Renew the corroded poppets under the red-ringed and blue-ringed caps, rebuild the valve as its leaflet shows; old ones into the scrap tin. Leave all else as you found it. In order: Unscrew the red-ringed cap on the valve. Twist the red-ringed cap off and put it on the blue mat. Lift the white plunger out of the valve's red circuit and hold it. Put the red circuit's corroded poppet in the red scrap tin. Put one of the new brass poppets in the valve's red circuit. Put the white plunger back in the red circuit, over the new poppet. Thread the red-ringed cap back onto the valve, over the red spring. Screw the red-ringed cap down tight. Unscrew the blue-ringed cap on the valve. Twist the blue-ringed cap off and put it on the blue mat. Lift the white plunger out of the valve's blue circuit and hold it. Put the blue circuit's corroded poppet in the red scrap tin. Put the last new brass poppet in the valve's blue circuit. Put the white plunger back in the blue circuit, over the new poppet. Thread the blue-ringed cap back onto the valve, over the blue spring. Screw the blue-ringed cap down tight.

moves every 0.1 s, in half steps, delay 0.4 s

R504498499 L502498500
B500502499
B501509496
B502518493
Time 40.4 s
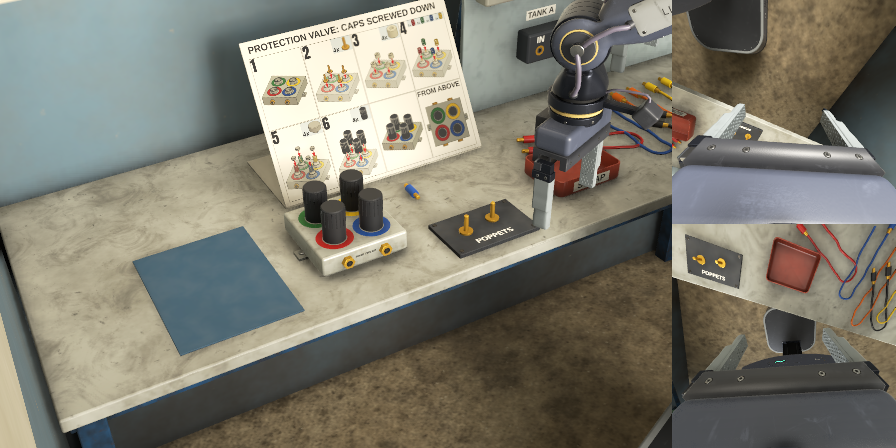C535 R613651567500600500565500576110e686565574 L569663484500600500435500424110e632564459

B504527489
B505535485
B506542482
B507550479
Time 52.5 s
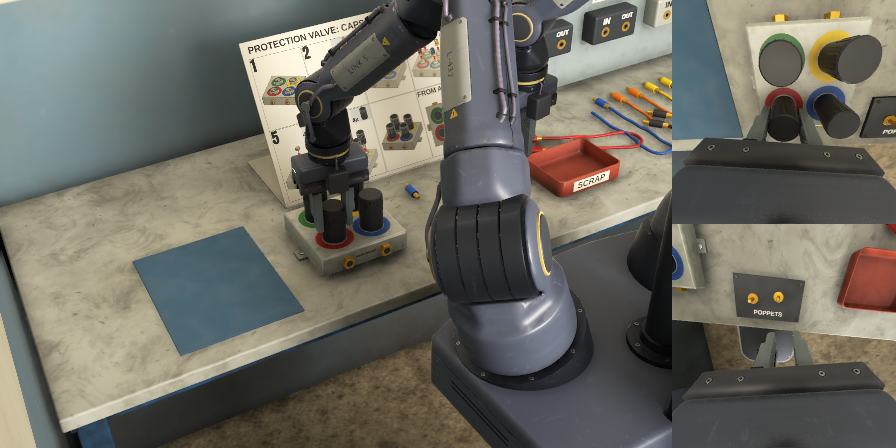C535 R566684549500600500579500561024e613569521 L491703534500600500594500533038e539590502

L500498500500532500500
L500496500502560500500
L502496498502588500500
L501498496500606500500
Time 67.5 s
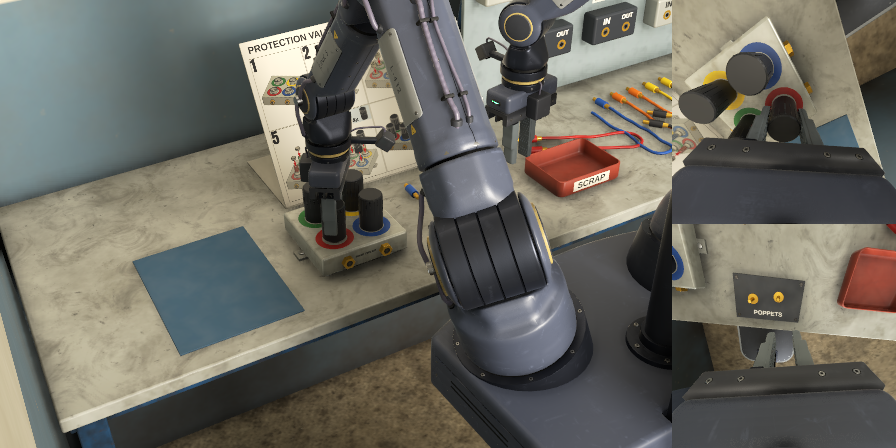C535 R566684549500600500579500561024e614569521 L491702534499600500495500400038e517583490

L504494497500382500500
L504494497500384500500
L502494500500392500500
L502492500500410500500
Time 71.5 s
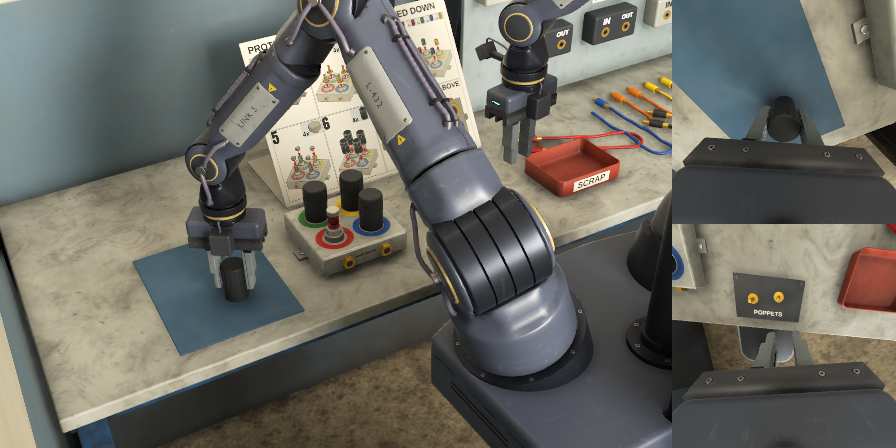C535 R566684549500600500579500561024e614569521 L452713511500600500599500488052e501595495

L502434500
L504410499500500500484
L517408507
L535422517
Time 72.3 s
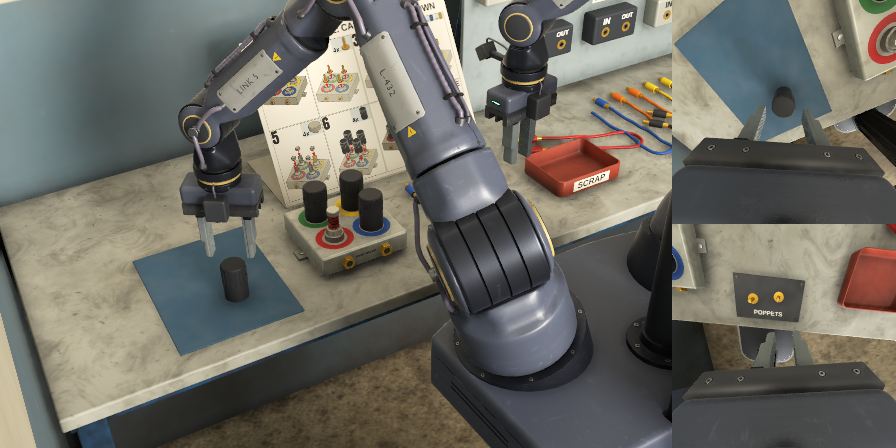C535 R566684549500600500579500561024e614569521 L453696512500600501599500488052e508585489

L598500553
L593500550
L578510542
L558526531
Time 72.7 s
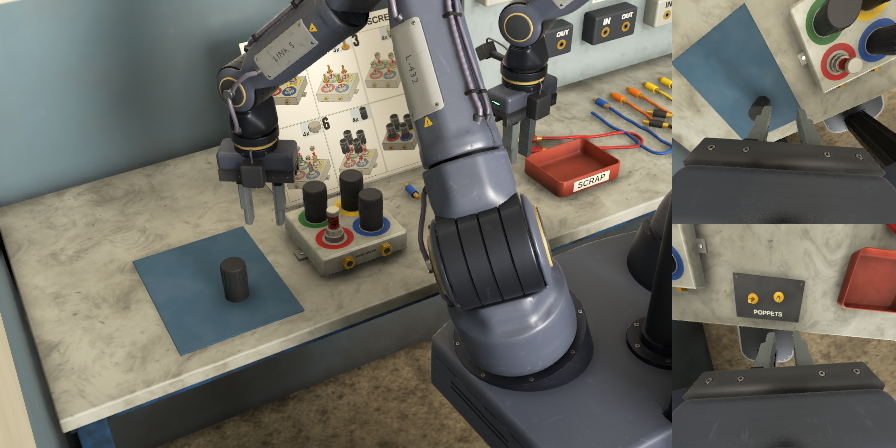C535 R566684549500600500579500561024e613569521 L469689521500600500599500488036e521580489

L531546517
L513558506
L502558498
L502548498
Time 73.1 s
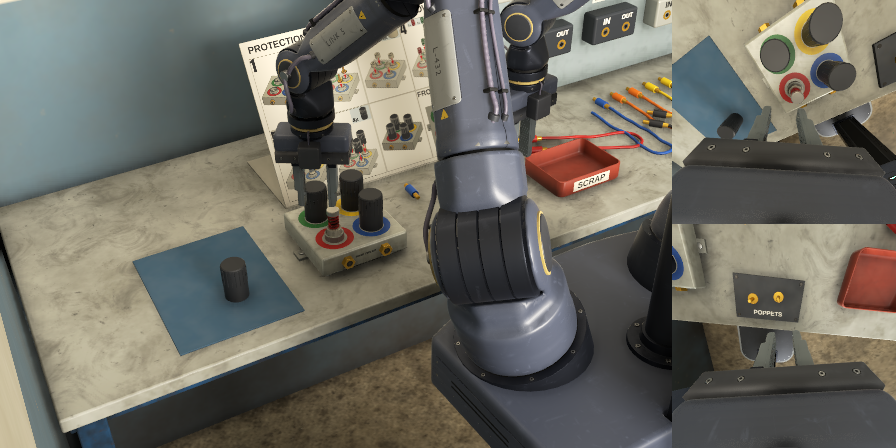C535 R566684549500600500579500561024e613569521 L489690532500600500599500488036e534582493

L502528498
L500510498
L500500498
L500498498500500500464
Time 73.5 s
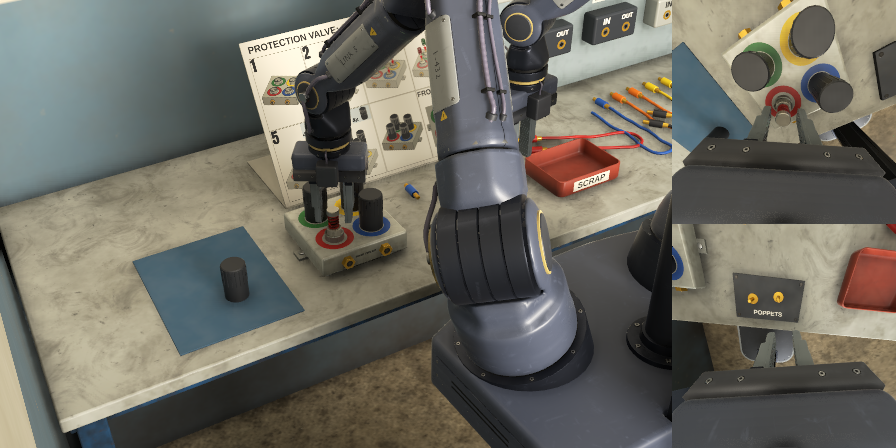C535 R566684549500600500579500561024e613569521 L491701534500600500599500488036e533586498

hold
hold
hold
hold
hold
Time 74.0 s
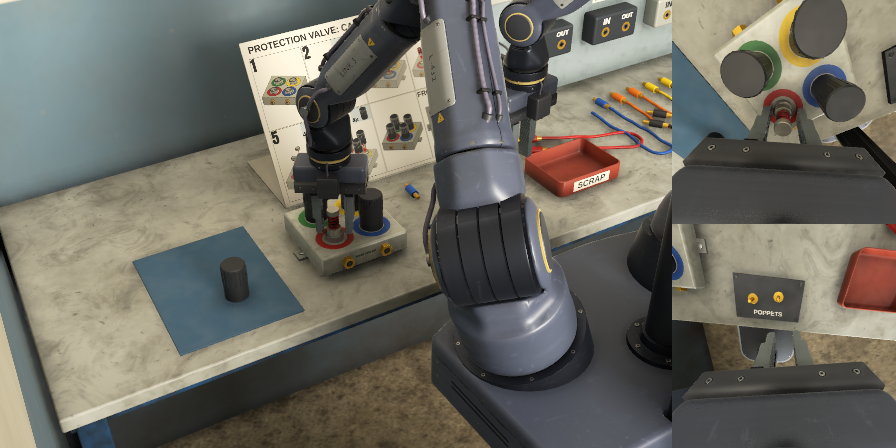C535 R566684549500600500579500561024e614569521 L491705534500600500599500488036e532588499

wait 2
L502482500
R498500498 L502462498
R479500493500498500500 L502438498
R453502487500496500500 L495428495
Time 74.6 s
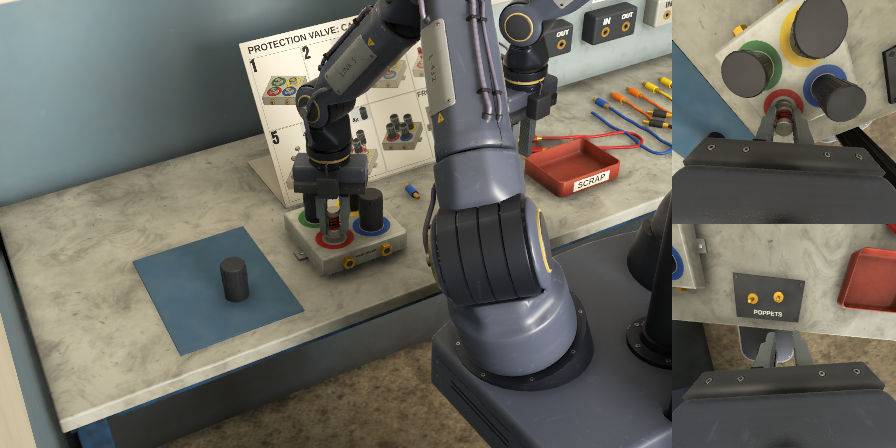C535 R566684549500600500579500561024e614569521 L491705534500600500599500488023e532588499

R422504482502492500500 L482436489
R401508479502490502500 L467454481
R389508475500490502500 L444474468
R384508474500490500500 L424486457
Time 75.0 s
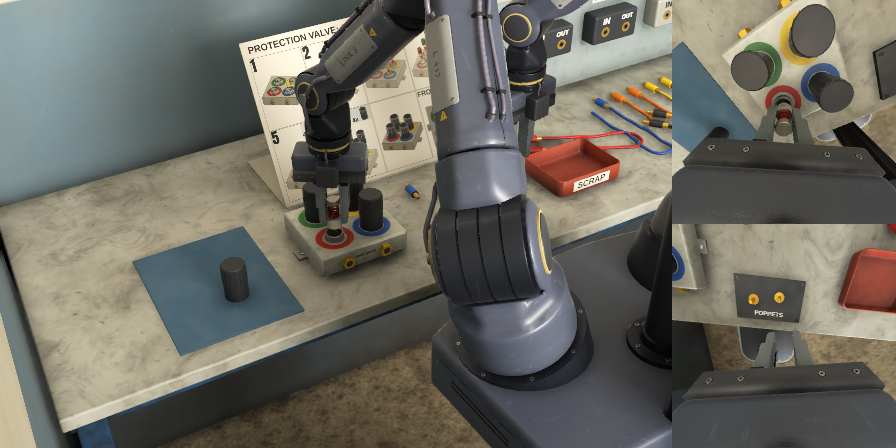C535 R563684548500600500578500562024e610570522 L492696534500600500599500488023e534582494

R387508476500490500500 L413496451
R386508474500490502500 L409498448
R387508476500490502500 L406498446
R387506476500490502500 L404498446
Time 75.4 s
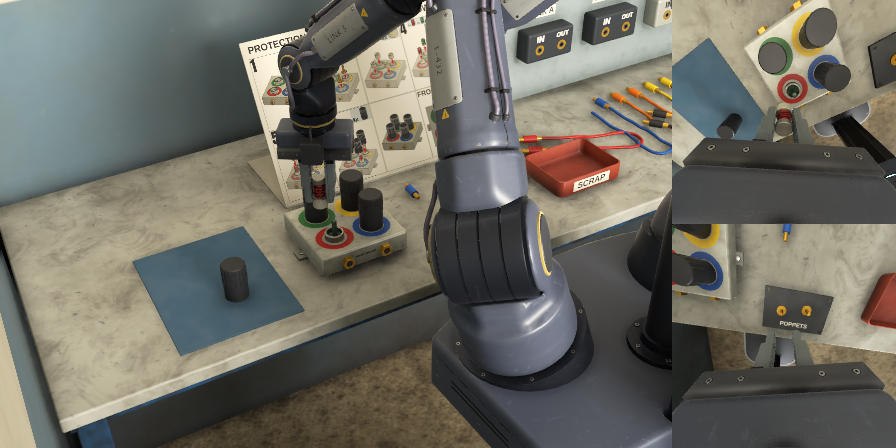C535 R542686544500600500574500567024e594575522 L483687529500600500599500488023e528579490

R389508477500490502500 L407498448
R391510477500488502500 L409498448
R403518479500490500500 L417496452
R420528482500490500500 L428496457
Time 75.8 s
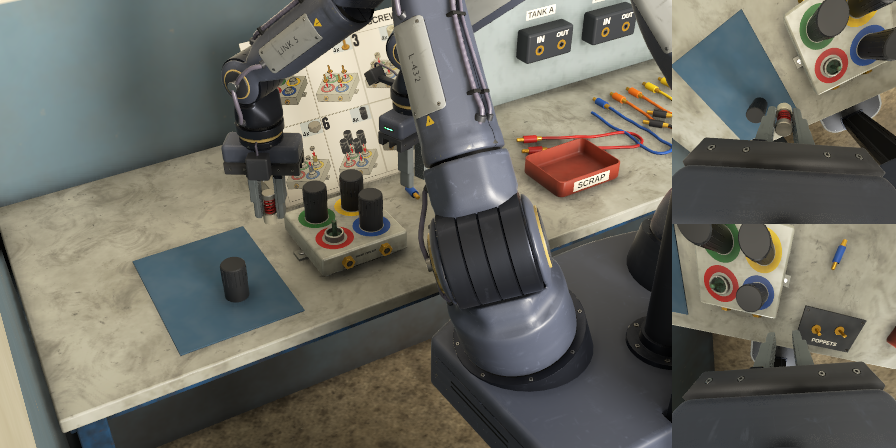C535 R518688539500600500569500573024e578585521 L463687518500600500599500488023e515580487

R449544488500492502500 L446496468
R479556495500492502500 L467498481
R496558499500494502500 L486498490
R500548500500496502500 L495498497
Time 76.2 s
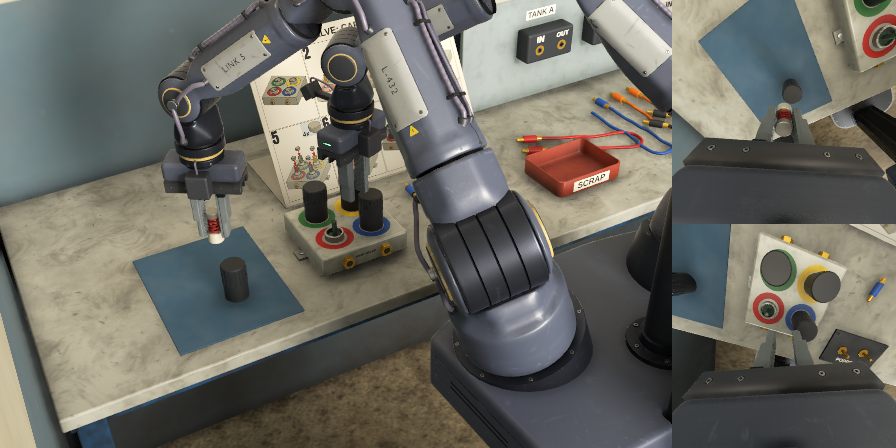C535 R496691535501600500563500577024e563599518 L444687508500600500599500488023e503584484

R502524500
R504508499
hold
R502498500500500500476
